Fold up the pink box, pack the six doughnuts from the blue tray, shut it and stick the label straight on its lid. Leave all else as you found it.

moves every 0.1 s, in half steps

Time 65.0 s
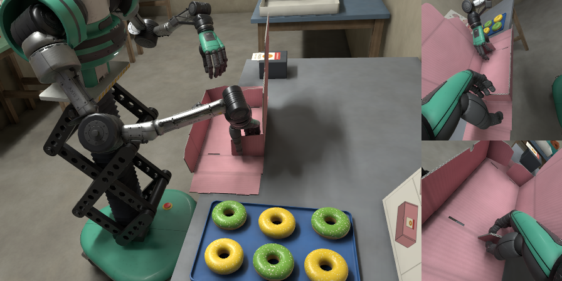C535 R506657461499599489522511597024t515542622i521554621m502608626r488609620l472579609e423615431 L486632547497600493470506595044t515483624i521424625m504423625r488423621l472422610e421615621

L509502545491540495500
L510508549488538495500
L512512553486536495500
L512522562480534496500
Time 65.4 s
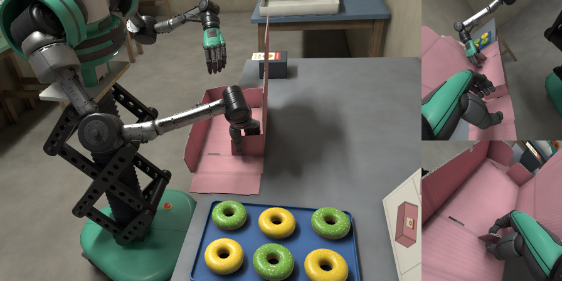C535 R506657461499599489522511597024t515542622i521554621m502608626r488609620l472579609e423615431 L487632556499599484496516599044t515483624i521424625m504423625r488423621l472422610e420613624

L514534569474528496500
L516550575467518498500
L519562578465510501500
L517566574463504502500
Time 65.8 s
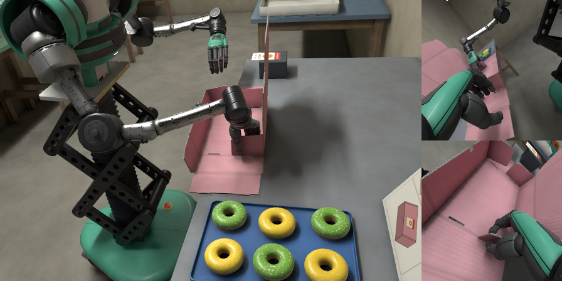C535 R506657461499599489522511597024t515542622i521554621m502608626r488609620l472579609e423615431 L490642571497592461507539592044t515483624i521424625m504423625r488423621l472422610e416614623

L514562566468500503500
L510540540479500503500
L507518517
hold
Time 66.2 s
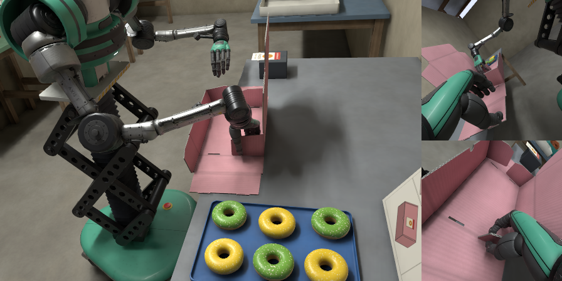C535 R506657461499599489522511597024t515542622i521554621m503608626r488609620l472579609e423615431 L491648578497586449507551586044t515483624i521424625m504423625r488423621l472422610e416616620

hold
hold
L505532497
L508560494
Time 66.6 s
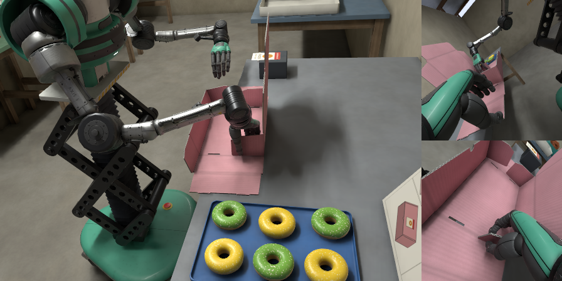C535 R506657461499599489522511597024t515542622i521554621m502608626r488609620l472579609e423615431 L491651577496586450507550586044t515483624i521424625m504423625r488423621l472422610e417616620

L509574489502502501500
L512566484
L514544472
L516518464
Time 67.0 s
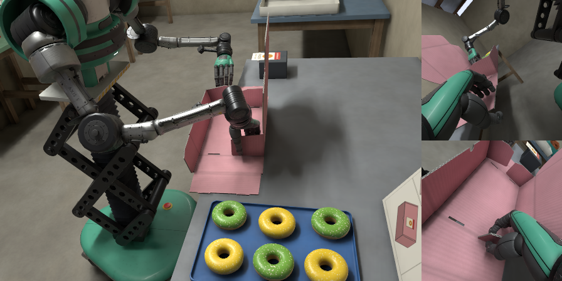C535 R506657461499599489522511597024t515542622i521554621m502608626r488609620l472579609e423615431 L493662573495587450507550586044t515483624i521424625m504423625r488423621l472422610e420619616

L514490469
L510470477
L512448481511500499500
L518434476523500499500
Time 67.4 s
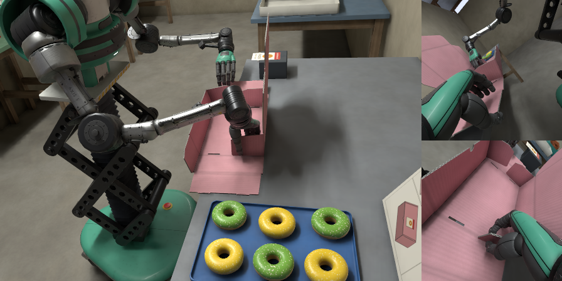C535 R506657461499599489522511597024t515542622i521554621m502608626r488609620l472579609e423615431 L495654569496589455508545589045t515484625i521424625m504423625r488423621l472422610e421619616

L526426467530500497500t499499500
L531426456532498497500t499498500
L533428444534498498500
L534432434532500497500
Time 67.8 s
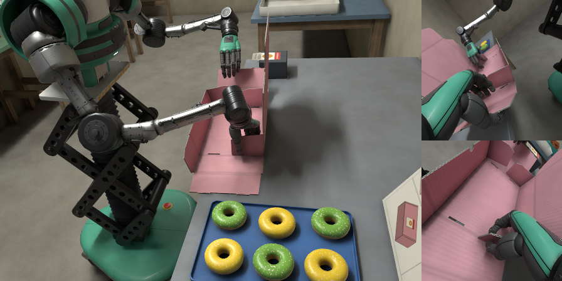C535 R506657461499599489522511597024t515542622i521554621m502608626r488609620l472579609e423615431 L501639560497597477508523597045t515484625i521424625m504423625r488423621l472422610e429615618

L534440428524500497500
L529448424515500498500t499497499
L518456420
L507462416
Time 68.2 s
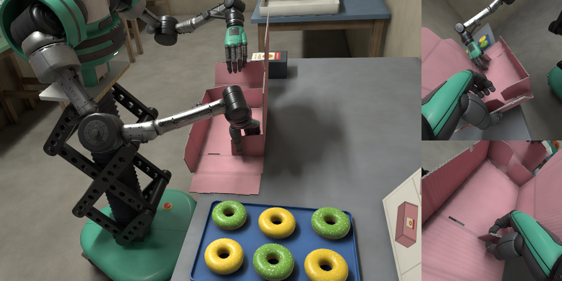C535 R506657461499599489522511597024t515542622i521554621m502608626r488609620l472579609e423615431 L506629545499599487508513599044t515483624i521424625m504423625r488423621l472422610e443612613

L500472418
L497480428
L503478476494500500500
L515470532486500501500t500498500
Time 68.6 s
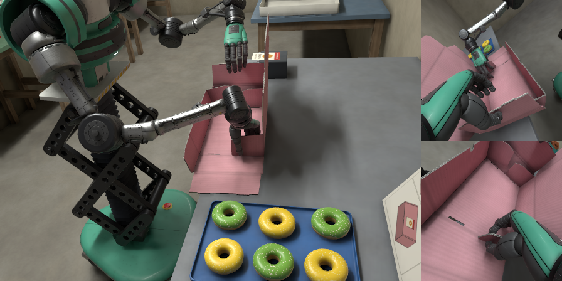C535 R506657461499599489522511597024t515542622i521554621m503608626r488609620l472579609e423615431 L506623535499599485508516598044t514482624i521424625m504423625r488423621l472422610e449613607

L525470575480500501500e486496525
L529478592479500503500
L528500599479500503500t500500501
L528514602479500503500t500501500
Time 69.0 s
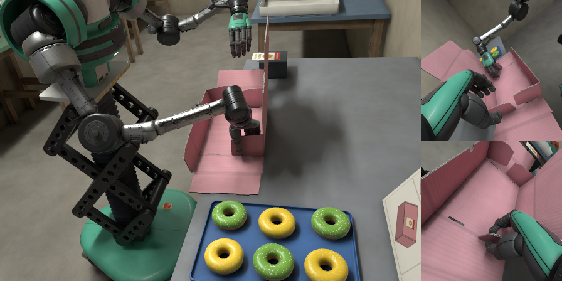C535 R506657461499599489522511597024t515542622i521554621m503608626r488609620l472579609e423615431 L511619553498595469508531595043t515481624i521424625m504423625r488423621l472422610e445612612

L525526605479500503500t500502500
L525528605479500503500
L523528595480502504500
L519524578485502502500
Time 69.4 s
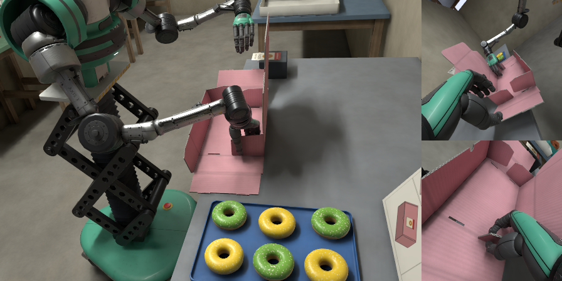C535 R506657461499599489522511597024t515542622i521554621m502608626r488609620l472579609e423615431 L515623572496589455508545589044t514483624i521424625m504423625r488423621l472422610e442611616

L513514546492500501500
L507508517
L504504501502500501500
hold
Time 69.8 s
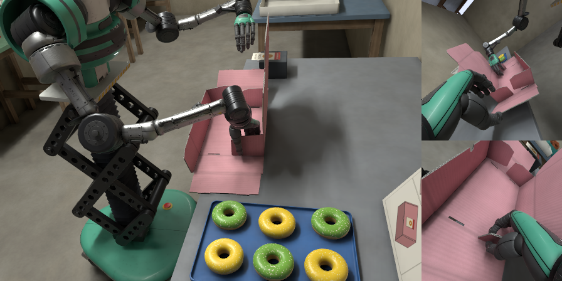C535 R506657461499599489522511597024t515542622i521554621m502608626r488609620l472579609e423615431 L515624576496588453508547588044t514483624i521424625m504423625r488423621l472422610e443610617

L503504500
L495520506499502502500
L477548517496506502500
L463574526490510502500e467506516
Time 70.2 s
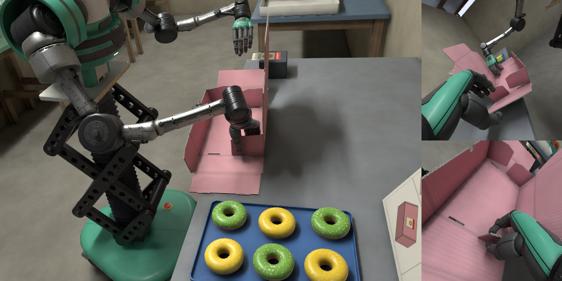C535 R506657461499599489522511597024t515542622i521554621m502608626r488609620l472579609e423615431 L512629578495587452510549587044t514483624i521424625m504423625r488423621l472422610e441610617

L459588531487510502500e467504516
L468590528487508502500
L483588520486506504500
L496570499485502502500
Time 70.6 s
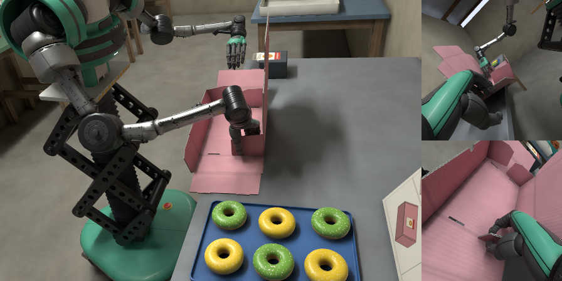C535 R506657461499599489522511597024t515542622i521554621m502608626r488609620l472579609e423615431 L506646583491582443513558581044t514483624i521424625m504423625r488423621l472422610e437612618

L498540472483500504500
L496504454482500503500
L495470448480500504500
L498456442480502504500
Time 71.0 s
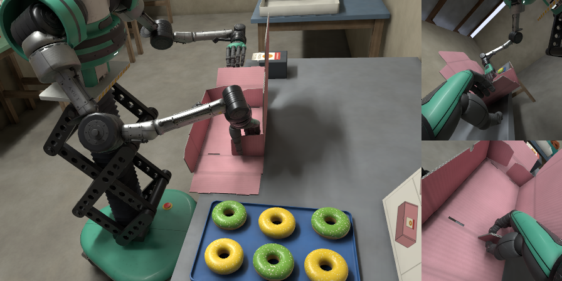C535 R506657461499599489522511597024t515542622i521554621m502607626r488609620l472579609e423615431 L505644575490573432511569572043t514483624i521424625m504425624r488423621l472422610e437615613

L503456433482502505500
L508462427486500504500m501498501
L514470424490500502500
L516484421497500500500m500499501
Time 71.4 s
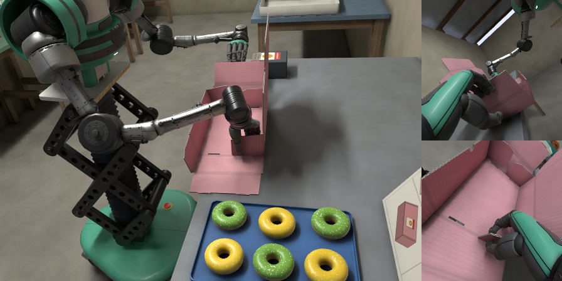C535 R506657461499599489522511597024t515542622i521554621m502608626r488609620l472579609e423615431 L507636560488566426511575565044t514483624i521424625m505423625r488423621l472422610e437619608

L516496418506500500500
L516506421508500499500
L514510427508500499500
L509512436507500498500
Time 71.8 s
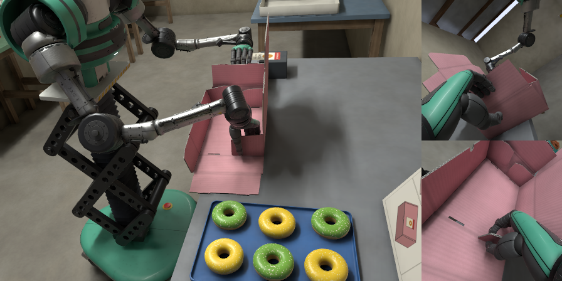C535 R506657461499599489522511597024t515542622i521554621m502608626r488609620l472579609e423615431 L509637545488570430511571569044t514483624i521424625m504423626r488423621l472422610e440621602

L502512443504498498500e499506486
L497518449m500500499
L496528456503500500500
L496536462510500498500
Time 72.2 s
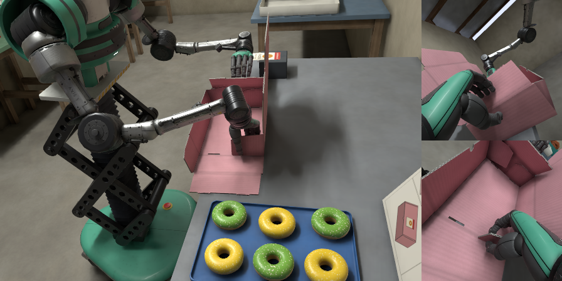C535 R506657461499599489522511597024t515542622i521554621m502608626r488609620l472579609e423615431 L508640536489572431512570571044t514483624i521424625m504423625r488423621l472422610e440622598

L500540470518500497500
L500536479527498497500
L502530483535498494500m499500501
L501526487541500493500
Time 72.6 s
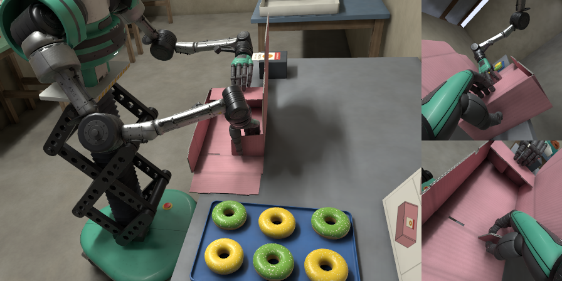C535 R506657461499599489522511597024t515542622i521554621m502608626r488609620l472579609e423615431 L508646532492584446513555583045t514483624i521424625m504422625r488423621l472422610e440622599

L504522490542500494500
L504522490542498494500m500502501
L502520491543498493500
L502526494545500494500i499501500m500504501
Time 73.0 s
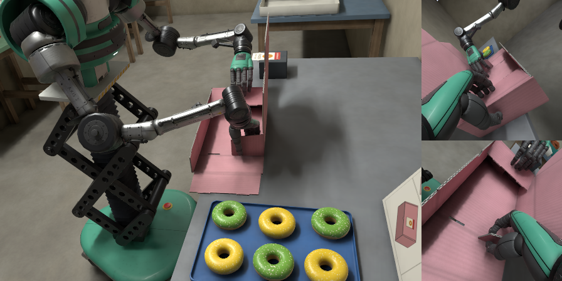C535 R506657461499599489522511597024t514542622i521554621m502608626r488609620l472579609e423615431 L508647530496595470515530594046t514483624i521422625m504421625r488423621l472422610e443619601

L504534495545500494500m500505501
L504542498546498496500
L504550501549498495500i500503501m500504503
L505558504551498497500
